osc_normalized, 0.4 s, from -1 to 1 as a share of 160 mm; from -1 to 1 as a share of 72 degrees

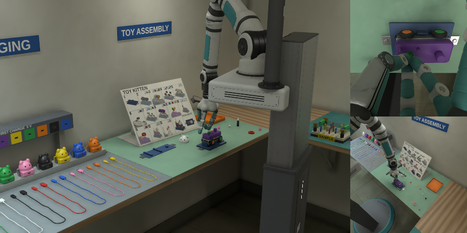R 365 -251 104, 0 0 -100, -93 -38 0, 0, tips 0 -8 146, 101 -33 138, 8 4 149, -5 3 149, -106 -35 135. Base. Camera -467 1634 811, 45 -84 -30, -88 -47 0

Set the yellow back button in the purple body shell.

[0.028, -0.096, 0.071, 0.000, 0.001, 0.014, 0.75, 0.000, -0.113, 0.014, 0.046, -0.016, -0.041, 0.071, 0.086, 0.004, -0.075, 0.105, 0.004, -0.036, -0.012, -0.032, 0.000, 0.000, 0.000]
